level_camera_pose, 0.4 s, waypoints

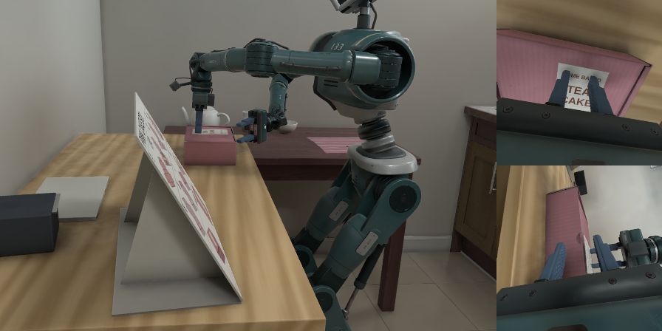R -13 334 1523, -59 9 -80, -4 -100 -8, 44. L -150 319 1502, -6 100 0, -7 0 100, 30. Base. Camera 405, 1 28 96, 100 -3 0
R497584631441509420496400492044 L462580626494600500493500600030 B500500500

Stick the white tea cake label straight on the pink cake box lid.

R495584631441509420496400492044 L462581625494600500494499600030
